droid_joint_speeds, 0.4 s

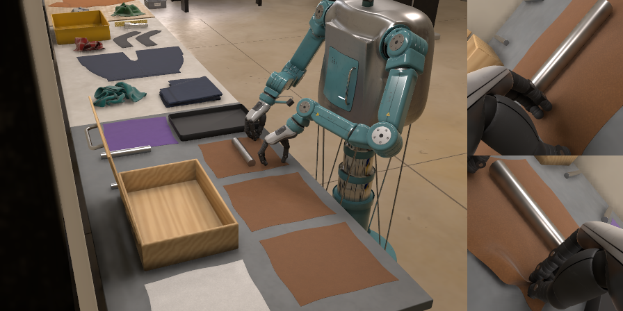R joints 19 25 -46 117 4 -77 41, 414 -97 866, 2 1 -100, 98 22 2, 0, tips 15 37 125, 22 50 126, 5 49 126. L joints 33 32 -63 116 9 -76 57, 420 97 868, 2 0 -100, -98 20 -2, 50, tips 15 -15 124, 21 -80 126, 4 -79 126. Torso joints 372. Base. Camera 1080 1492 1736, -30 -82 -48, -94 34 0

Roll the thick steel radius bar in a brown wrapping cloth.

[0.00, 0.00, 0.00, 0.00, 0.00, 0.00, 0.00, 1.00, 0.000, 0.000, 0.000, 0.000, 0.000, 0.000, 0.000, 0.000, 0.000, -0.01, -0.01, -0.01, -0.03, -0.02, 0.03, 0.00, 0.48, 0.002, -0.004, 0.000, 0.000, 0.003, 0.000, 0.000, 0.003, 0.000, 0.000, 0.000, 0.000, 0.000]
